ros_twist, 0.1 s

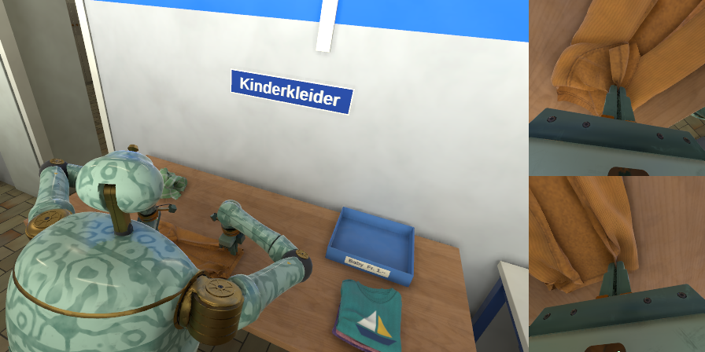R 508 -55 831, 16 0 -99, 99 1 16, 3. L 423 240 835, 15 -1 -99, -85 -52 -12, 3. Base. Camera -229 -463 1665, 80 33 -51, 42 -91 6

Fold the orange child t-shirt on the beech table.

right_twist: {linear: {x: -0.011, y: 0.004, z: 0.003}, angular: {x: -0.01, y: 0.16, z: 0.00}}
right_gripper: {position: 0.026}
left_twist: {linear: {x: -0.009, y: -0.010, z: 0.002}, angular: {x: 0.00, y: 0.00, z: 0.00}}
left_gripper: {position: 0.026}
cmd_vel: {linear: {x: 0.000, y: 0.000}, angular: {z: 0.00}}
